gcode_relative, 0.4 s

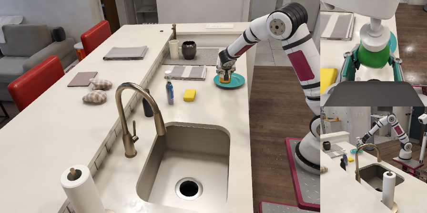R 656 -484 1052, 3 -74 -67, -100 -5 1, 62. Camera 632 806 1711, 26 -78 -57, -96 -25 -10

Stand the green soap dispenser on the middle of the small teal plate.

G91 G1 X-19.2 Y-89.6 Z-14.8 A0.1 B0.3 C-8.2 S45.2
